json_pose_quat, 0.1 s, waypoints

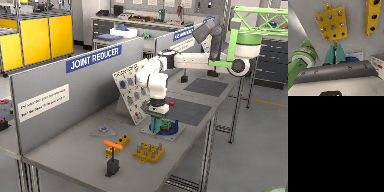R 653 278 954, 0 0 -100, 98 -20 0, 10. Base. Camera 363 1418 1570, 27 -89 -36, -95 -31 4
{"arm": {"position": [0.653, 0.278, 0.954], "rotation": [0.002, 0.776, 0.631, 0.000], "gripper": 0.010}, "base": [0.000, 0.000, 0.000]}

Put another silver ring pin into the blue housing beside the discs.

{"arm": {"position": [0.637, 0.181, 0.973], "rotation": [0.002, 0.776, 0.631, -0.001], "gripper": 0.000}}
